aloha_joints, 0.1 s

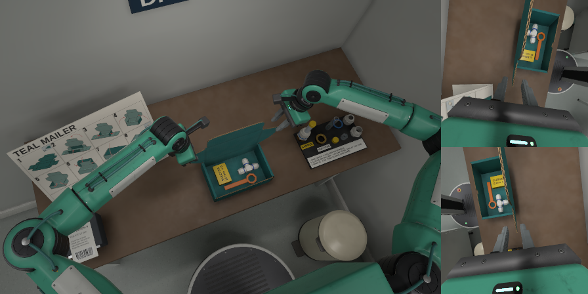R joints 85 55 -90 102 100 -74 -45, 582 -242 221, 0 32 -95, 100 1 0, 26. L joints 89 33 -95 100 96 -69 -25, 583 60 218, 0 -30 -95, -100 0 1, 31. Torso joints 700. Base. Camera 270 161 1163, 30 -19 -94, -36 -93 8
[1.556, 0.581, -1.660, 1.741, 1.673, -1.199, -0.438, 0.28, 1.490, 0.960, -1.569, 1.788, 1.737, -1.284, -0.788, 0.24, 0.700, 0.000, 0.000, 0.000]

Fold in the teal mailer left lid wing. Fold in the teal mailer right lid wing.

[1.529, 0.554, -1.700, 1.727, 1.638, -1.146, -0.425, 0.19, 1.445, 0.938, -1.585, 1.787, 1.694, -1.234, -0.773, 0.17, 0.697, 0.000, 0.000, 0.000]
